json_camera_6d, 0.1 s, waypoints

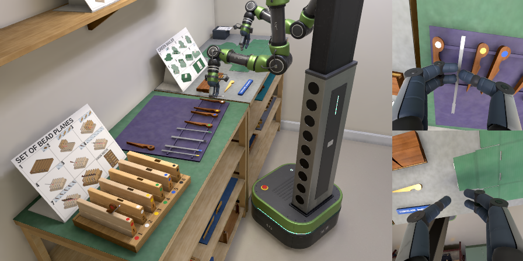R 301 -532 2194, -3 80 60, 49 -51 70, 24, tips 0 -21 145, 12 20 146, -12 20 146. L 98 -180 1876, 8 81 58, -29 58 -76, 0, tips 0 10 127, 12 -7 130, -12 -8 130. Base. Camera 972, -8 -83 -55
{"right": {"position": [0.301, -0.532, 2.194], "rotation": [-0.872, -0.316, 0.373, 0.488, -0.515, 0.705], "gripper": 0.024, "thumb": [0.000, -0.021, 0.145], "index": [0.012, 0.020, 0.146], "middle": [-0.012, 0.020, 0.146]}, "left": {"position": [0.098, -0.180, 1.876], "rotation": [0.953, 0.105, -0.284, -0.291, 0.575, -0.764], "gripper": 0.000, "thumb": [0.000, 0.010, 0.127], "index": [0.012, -0.007, 0.130], "middle": [-0.012, -0.008, 0.130]}, "base": [0.000, 0.000, 0.000]}

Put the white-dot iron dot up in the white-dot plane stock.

{"right": {"position": [0.302, -0.532, 2.195], "rotation": [-0.872, -0.315, 0.374, 0.488, -0.515, 0.705], "gripper": 0.024, "thumb": [0.000, -0.021, 0.145], "index": [0.012, 0.020, 0.146], "middle": [-0.012, 0.019, 0.146]}, "left": {"position": [0.098, -0.181, 1.876], "rotation": [0.953, 0.102, -0.287, -0.291, 0.580, -0.761], "gripper": 0.000, "thumb": [0.000, 0.006, 0.125], "index": [0.012, -0.003, 0.127], "middle": [-0.012, -0.003, 0.128]}, "base": [-0.002, 0.004, 0.000]}
